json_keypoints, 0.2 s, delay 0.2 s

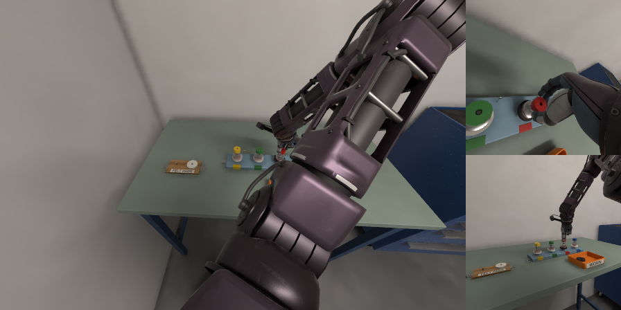R 130 -559 939, 1 0 -100, -25 -97 0, 31, tips 12 18 104, 20 61 105, 6 61 105, -8 35 54, -18 33 48. Base. Head -61 46. Camera 88 -74 1371, 34 -61 -72, -88 -48 0
{"arm": {"points": [129.4, -558.4, 1059.3, 136.5, -534.2, 939.3, 123.8, -583.3, 939.3], "thumb": [12.5, 17.6, 104.4], "index": [20.1, 61.0, 105.1], "middle": [5.6, 60.8, 105.2], "ring": [-8.1, 34.8, 54.4], "little": [-18.1, 33.0, 48.2]}, "base": [0.0, 0.0, 0.000], "head": [-1.067, 0.803]}

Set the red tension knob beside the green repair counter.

{"arm": {"points": [128.9, -558.1, 1058.8, 152.8, -549.3, 938.9, 105.3, -567.0, 938.8], "thumb": [12.4, 17.8, 104.4], "middle": [5.5, 60.4, 105.2], "ring": [-8.1, 33.8, 55.3], "little": [-18.1, 33.0, 49.8]}, "base": [-0.1, 0.0, 0.000]}
